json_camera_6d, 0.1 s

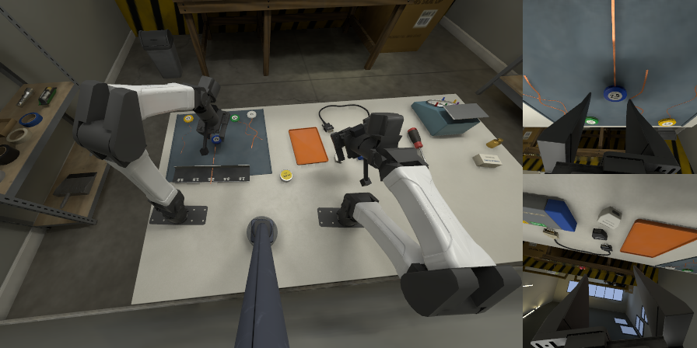R 312 -99 629, -3 -43 90, -90 41 16, 75. L -192 -150 738, 6 14 99, -97 -21 9, 60. Camera 624, 0 -46 -89
{"right": {"position": [0.312, -0.099, 0.629], "rotation": [0.435, 0.807, 0.399, -0.900, 0.405, 0.161], "gripper": 0.075}, "left": {"position": [-0.192, -0.150, 0.738], "rotation": [-0.221, 0.968, -0.121, -0.973, -0.212, 0.086], "gripper": 0.060}}

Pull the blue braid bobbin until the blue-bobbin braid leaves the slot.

{"right": {"position": [0.312, -0.099, 0.629], "rotation": [0.435, 0.807, 0.399, -0.900, 0.405, 0.161], "gripper": 0.075}, "left": {"position": [-0.197, -0.153, 0.756], "rotation": [-0.221, 0.967, -0.123, -0.974, -0.212, 0.084], "gripper": 0.060}}
